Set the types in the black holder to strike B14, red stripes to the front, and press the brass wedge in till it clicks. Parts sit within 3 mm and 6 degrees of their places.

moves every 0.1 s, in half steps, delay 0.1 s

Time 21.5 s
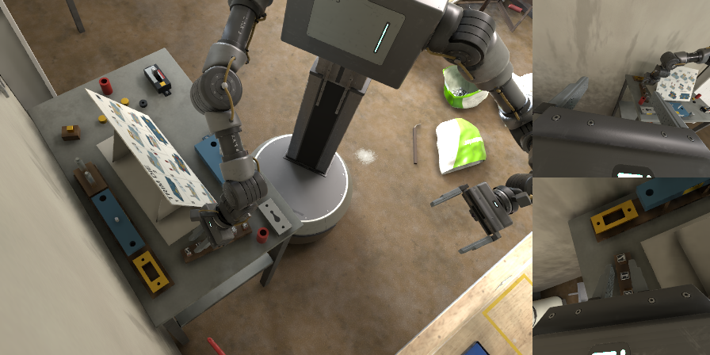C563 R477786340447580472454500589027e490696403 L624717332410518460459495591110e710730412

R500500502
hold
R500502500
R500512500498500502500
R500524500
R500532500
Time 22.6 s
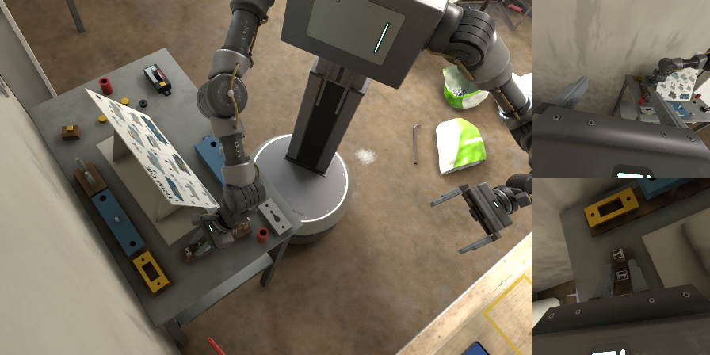C563 R477794339446579472454500589027e494703404 L624717332410518460459495591110e710730412

hold
R500500500500500500473
hold
hold
hold
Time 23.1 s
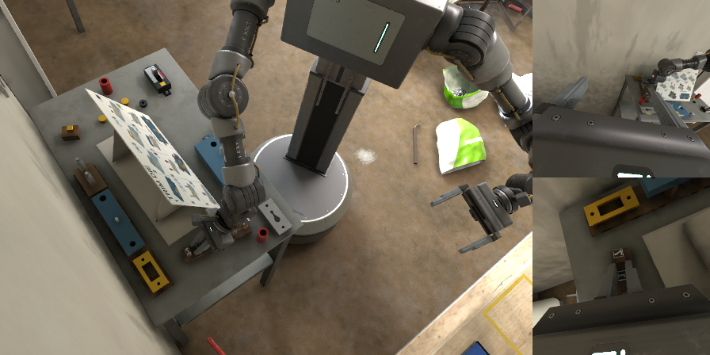C563 R477795339446579472454500589015e494703404 L624717332410518460459495591110e710730412

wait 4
R500490502
R500478502
R498464500
R500454500500498500500
R502436502500492500500
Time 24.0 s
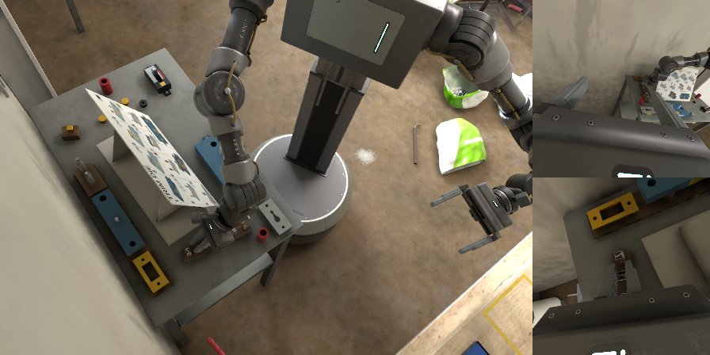C563 R477790340446579472454500589015e492700404 L624717332410518460459495591110e710730412

R506418501500486500500
R515412505502474500500
R523416512502466498500
R533424523502460498500
R540436534502460498500
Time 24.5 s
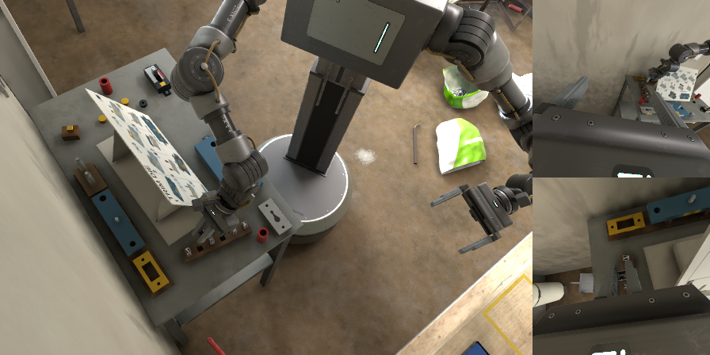C563 R481771341453580462437500578015e480685405 L624717332410518460459495591110e710730412

R547452547504460498500
R552466559506460495500
R549482569506458495500
R544492578508458495500
R535504589508460497500e451492535
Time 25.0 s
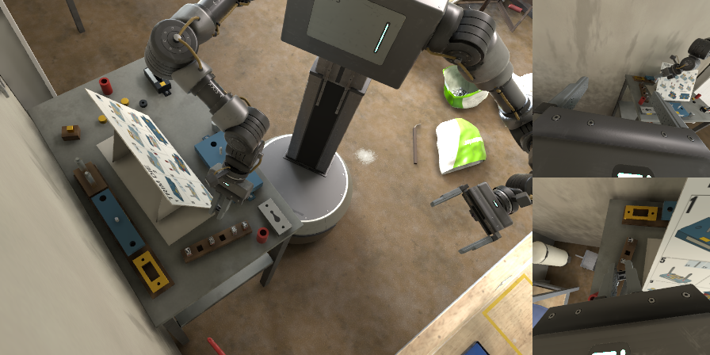C563 R493761355471582451414500551015e466674412 L625717332410518460459495591110e709730412

R528510594508460497500e448496538
R520514598508460497500e440504546
R511516601510460497500e434510557
R501518608510460497500
R494518613510460497500
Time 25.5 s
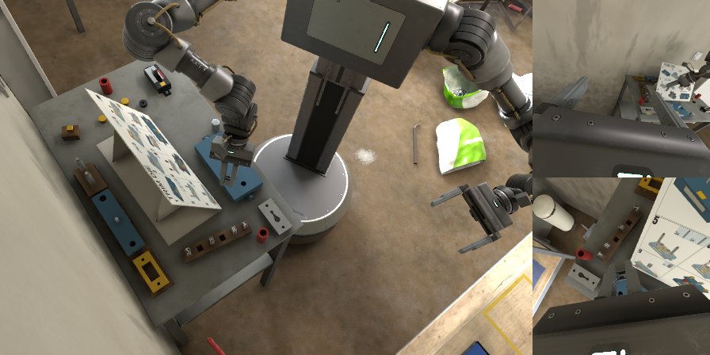C563 R498763379490586450402500518015e453673423 L624717332410518460459495591110e709730412

R484516614508462499500
R476516615506464499500
R470514614504466500500
R465510612502466500500
R459508609500468500500
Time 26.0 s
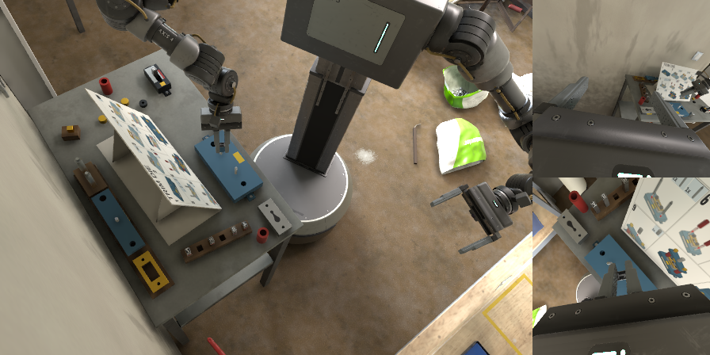C563 R493767407506589454401500486015e433681451 L624717332410518460459495591110e709730412

R455508607498470498500
R450506604496474498500
R448504602494476499500
R444502600494476499500
R440502599494478497500
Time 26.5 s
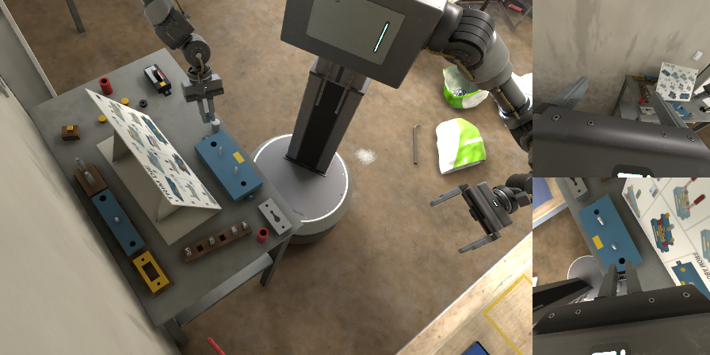C563 R482769434518587454407500464015e425685501 L624716332410518460459495591110e709730412

R436502597492480497500
R434502595492482497500
R433502593492484497500e554464613
R429504592494486497500e554474593
R427506590494488497500
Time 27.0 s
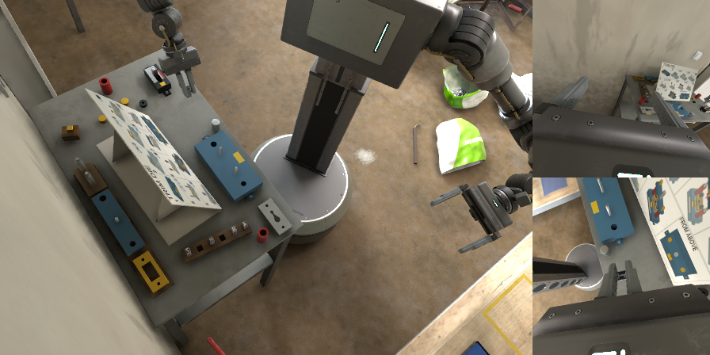C563 R465769458528583452414500449015e437674538 L624717332410518460459495591110e710730412

R427506586494488497500
R427512586496490496500
R424516582498492496500
R424526578e505496508
R427538572500498498500e493506495
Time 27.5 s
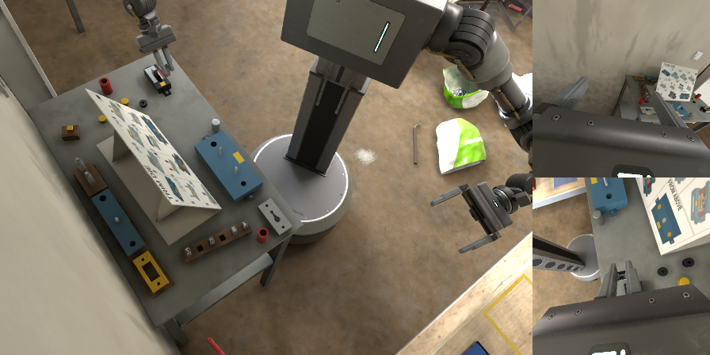C563 R447772480535580451418500442015e446669551 L624717332410518460459495591110e709730412

R447552552e484520482
R467562532500498500500e472522465
R485558512e470518459
R496546504e472510461
R502526500
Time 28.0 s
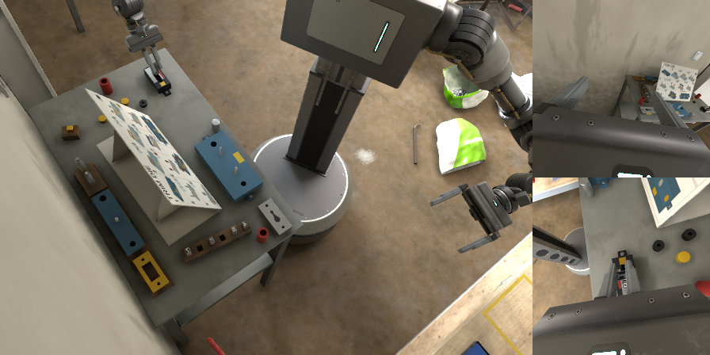C563 R437785489536580451419500441015e441673545 L624717332410518460459495591110e709730412

hold
hold
hold
hold
hold
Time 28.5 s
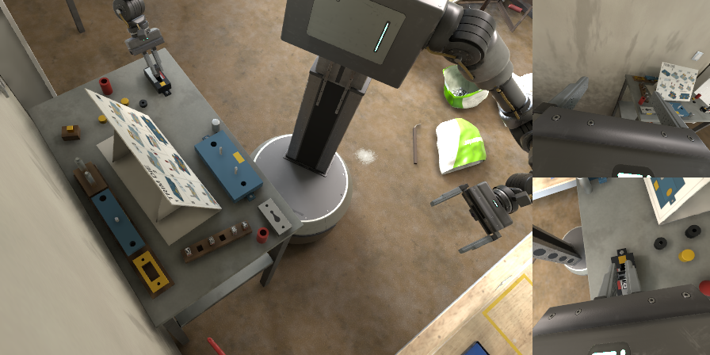C563 R437787490536580451419500441015e439674542 L624717332410518460459495591110e709730412

hold
R500500498
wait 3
R498502502
R498506504500500502500
R498508504e493498493
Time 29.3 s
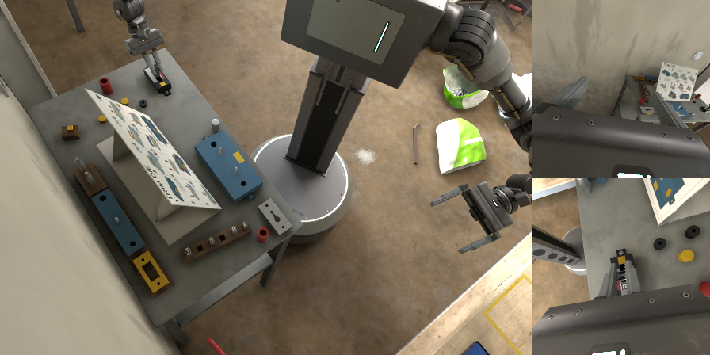C563 R437787489536580451419500441015e439674542 L624717332410518460459495591110e709730412

R500508502e493496489
R498506500e493498489
R498506498e495500492
R498508500e493504491
R498512502e491506489
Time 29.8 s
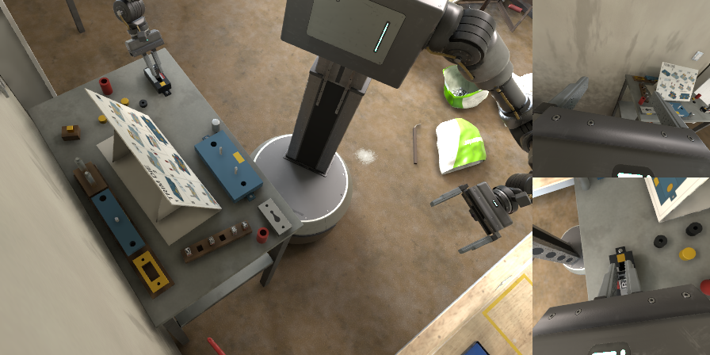C563 R436789490535580451419500441015e437674539 L624717332410518460459495591110e709730412

R498516502e490508485
R500518500e490510483
R500518500
R500514500
R500508500
